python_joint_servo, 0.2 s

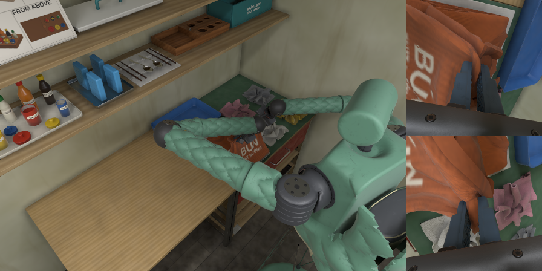R joints 58 52 -74 121 42 -71 -35, 736 -176 250, 51 14 -85, 82 22 53, 11. L joints 88 26 -111 119 48 -84 26, 683 1 249, 51 13 -85, 82 22 52, 9. Torso joints 873. Base. Camera -230 758 1440, 61 -36 -71, -50 -86 0
right.servo_j([1.008, 0.902, -1.294, 2.105, 0.733, -1.246, -0.613])
right.gripper.move(0.011)
left.servo_j([1.542, 0.455, -1.937, 2.073, 0.832, -1.473, 0.459])
left.gripper.move(0.009)
torso.move(0.873)
base.move(0.000, 0.000, 0.000)

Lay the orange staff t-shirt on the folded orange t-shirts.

right.servo_j([0.999, 0.868, -1.301, 2.040, 0.718, -1.217, -0.628])
right.gripper.move(0.007)
left.servo_j([1.534, 0.456, -1.957, 2.019, 0.816, -1.422, 0.431])
left.gripper.move(0.006)
torso.move(0.868)
